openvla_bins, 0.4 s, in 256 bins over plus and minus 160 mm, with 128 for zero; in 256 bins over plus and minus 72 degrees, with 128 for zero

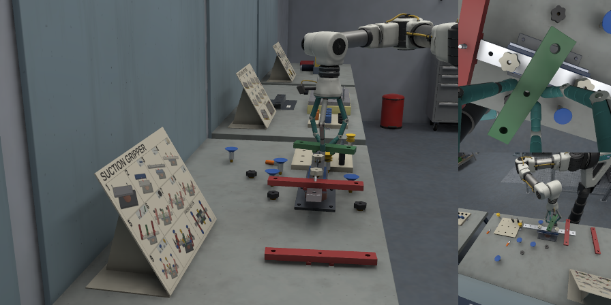R 285 -22 1613, 0 97 26, 37 -24 90, 29, tips 0 -33 199, 10 10 196, -12 9 196. Base. Camera 603, 0 -96 -27

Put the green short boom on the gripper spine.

131 140 162 128 115 125 20 128 128 128 128 129 129 128 128 128 128 128 128
